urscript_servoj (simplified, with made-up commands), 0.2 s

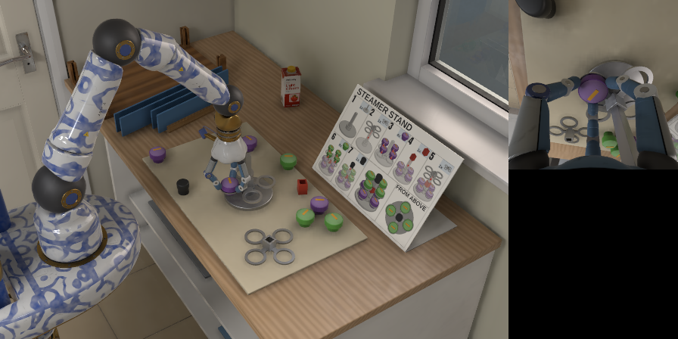R joints -8 27 -11 111 7 43 8, 485 -13 59, -1 -1 -100, 96 -27 -1, 43, tips 0 -30 146, 25 15 146, -25 14 146. Torso joints 508. Camera -224 -1160 1192, 44 64 -63, 82 -57 0
servoj([-0.1317, 0.4744, -0.1939, 1.9379, 0.1181, 0.7519, 0.1428])
rq_move(178)
set_thumb([0.000, -0.030, 0.146])
set_index([0.025, 0.015, 0.146])
set_middle([-0.025, 0.014, 0.146])
set_torso([0.508])

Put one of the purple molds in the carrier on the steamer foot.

rq_move(173)
set_thumb([0.000, -0.032, 0.146])
set_index([0.027, 0.016, 0.146])
set_middle([-0.027, 0.015, 0.146])
